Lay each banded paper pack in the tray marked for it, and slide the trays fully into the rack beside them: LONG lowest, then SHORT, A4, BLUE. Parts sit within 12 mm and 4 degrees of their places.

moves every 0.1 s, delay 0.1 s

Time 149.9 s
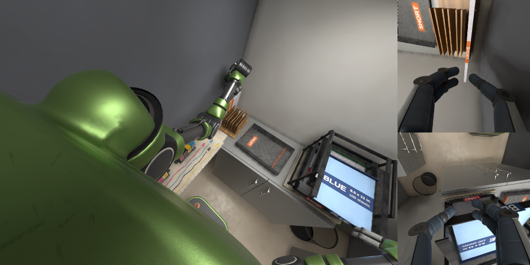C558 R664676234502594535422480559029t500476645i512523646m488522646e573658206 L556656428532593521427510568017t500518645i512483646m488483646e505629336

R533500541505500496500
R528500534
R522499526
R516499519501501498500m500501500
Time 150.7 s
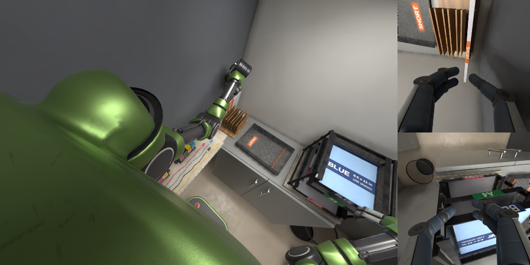C558 R677677248506592539421481559030t500476645i512523646m488523646e583653211 L556656427532593521427510568017t500518645i512483646m488483646e505629336

hold
hold
R492496491
R482493483m500499500
R469496482501504501500t500504499i500498500m500496499
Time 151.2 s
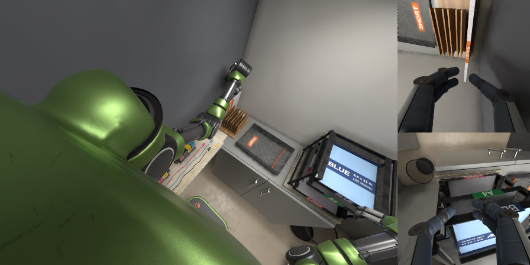C558 R676676247507592539421481559030t500476645i512523646m488523647e582654211 L556656427531593521427510568017t500518645i512483646m488483646e505629335

R458502489503508502500t500501500i500499500m500499499
R449512509505515503500
R442522528506520504500m500501500
R439529544507524505500
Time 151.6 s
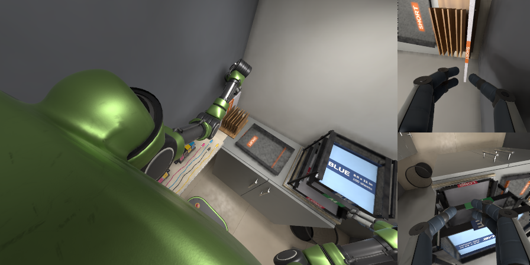C558 R664677246509591541428477565027t500478645i512522646m488522646e574657208 L556656427531593521427510568017t500518645i512483646m488483646e505629336

R439533551507526505500
R440533554508526505500
R440532556508527505500
R441530557508527505500
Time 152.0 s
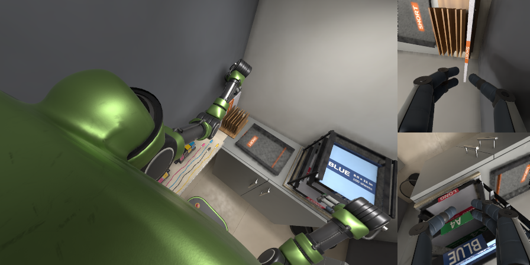C558 R644689264517588545452467582028t500477645i512522646m488522646e557661207 L556656427531593521427510568017t500518645i512483646m488483646e505629335

R441529559508527505500
R442527560508527505500
R443525562508526505500
R444522564509526505500
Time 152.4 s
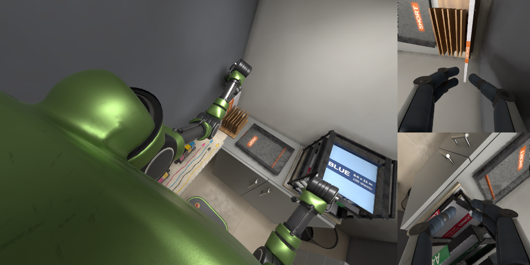C558 R628697281525585546476460588028t500477645i512522646m488522646e553662208 L556656427531593521427510568017t500518645i512483646m488483646e505629335

R444519566509526505500
R444516567509526505500
R445513568508526506500
R446510569508526506500
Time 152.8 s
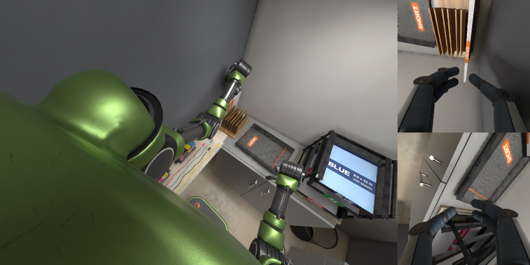C558 R611703302534583545503451587028t500477645i512522646m488522646e553661215 L556656427531593521427510568017t500518645i512483646m488483646e505629335

R446506570508526506500
R446502571508525505500
R447499572508524505500
R448495571508524505500
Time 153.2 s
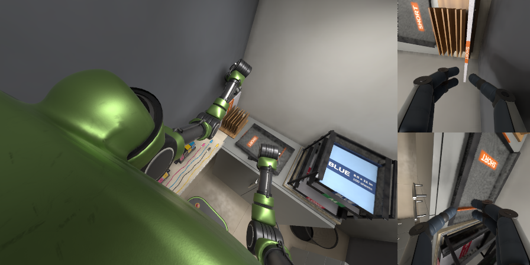C558 R595705324541581541529446579028t500477645i512522646m488522646e553657229 L556656427532593521427510568017t500518645i512483646m488483646e505629335

R452492567508522505500
R459491557507519504500
R468492543505514504500
R480494526503509503500
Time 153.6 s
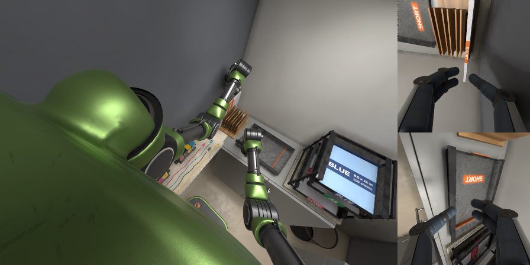C558 R580703346548580536550442564028t500477645i512522646m488522646e551646251 L556656427532593520427510568017t500518645i512483646m488483646e505629335

hold
hold
hold
R500499499501500500500
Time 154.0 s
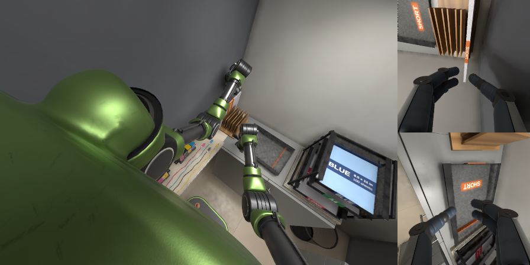C558 R577703349548581535553442562028t500477645i512522646m488522646e550644254 L556656427532593520427510568017t500518645i512483646m488483646e505629335

hold
R500499499
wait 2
R501499498
hold
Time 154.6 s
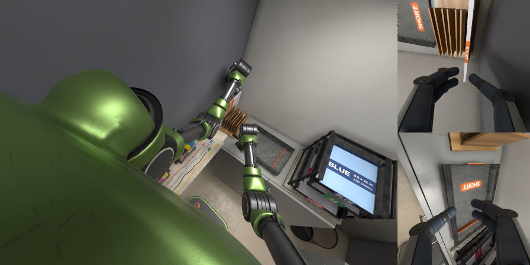C558 R577703349548580535553442561028t500477645i512522646m488522646e550644254 L556656427532593520427510568017t500518645i512483646m488483646e505629335

hold
R501499499
hold
hold
hold
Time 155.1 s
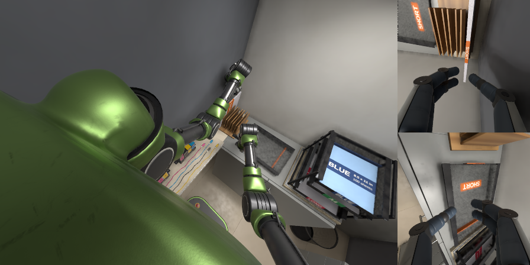C558 R577703349548580535553442561028t500477645i512522646m488522646e550644254 L556656427532593520427510568017t500518645i512483646m488483646e505629335

L500499498
R500504498e501504502 L500504498e502502502
R500512498e501512502 L500512498e502510502
R500522498e501520502 L500522498e502519502
R500530499e501525502 L500529498e501525501
R500533499e501527503 L500532499e501527501
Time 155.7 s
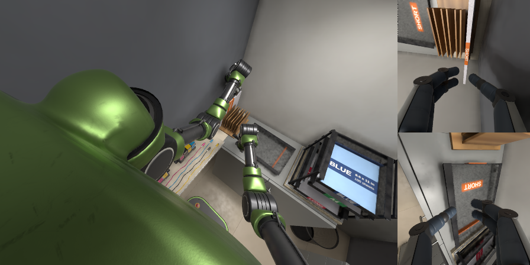C558 R578703349548580535553442561028t500477645i512522646m488522646e550645254 L556657427532593520427510568017t500518645i512483646m488483646e505631335

R500531499e501527502 L500531499e501527501
R500527498e501527502 L500527498e501526502
R500519498e501526502 L499519498e502523503
hold
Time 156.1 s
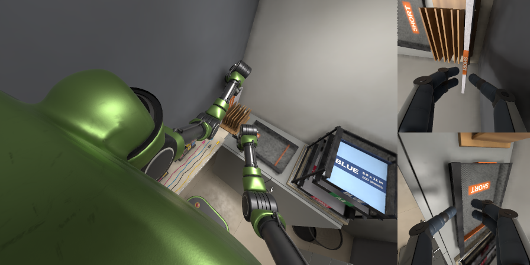C558 R578704349548580535553441561028t500477645i512522646m488522646e550644254 L556658427532593520427510568017t500518645i512483646m488483646e505630335

L500503498
hold
hold
R503508501
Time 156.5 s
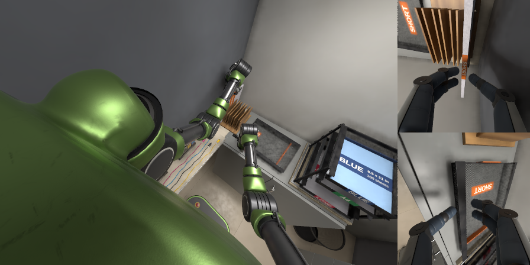C558 R578702349548580535553442561028t500477645i512522646m488522646e550644254 L556656427532593520427510568017t500518645i512483646m488483646e505629335

R506516503
R509522505
R510523505t500504500i500497500m500497500
R509522505t500505500i500496500m500496500
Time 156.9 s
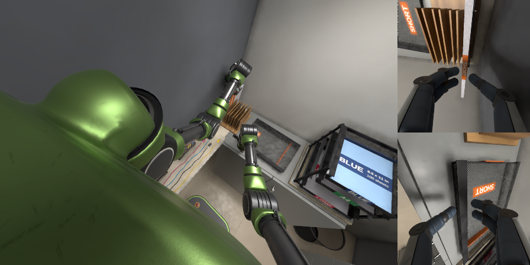C558 R579706350548580535553441561028t500477645i512522646m488522646e551643256 L556656427532593520427510568017t500518645i512483646m488483646e506629335

R507519504m500496500
R505513502t500505500i500499500m500496500
R503509500t500505500i500502500m500496500
R501505499t500505500m500496500
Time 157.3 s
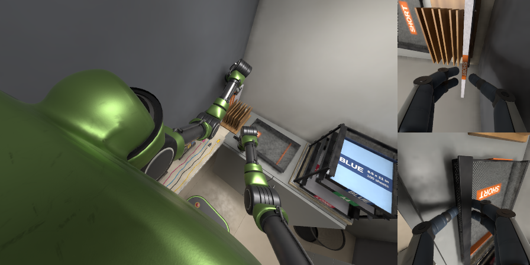C558 R581713352548580535553442561019t500482645i512519646m488518646e552640259 L556656427532593520427510568017t500518645i512483646m488483646e505629335

Rt500505500m500496500
R500502499t500505500m500496500
Rt500499500m500496500
Rm500495500
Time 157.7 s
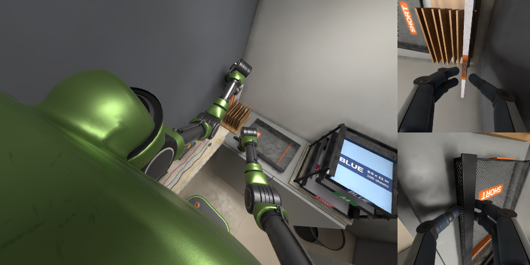C558 R582714352548580535553442561012t500489646i512521646m488514647e552639260 L556656427532593520427510568017t500518645i512483646m488483646e505629335

Rt500510495i500492498m500492497
R500499498t500523488i500483494m500485492
R499498496500499500500t500530482i500477490m500479488
R497497484500495500500t500524485i500482492m500478488
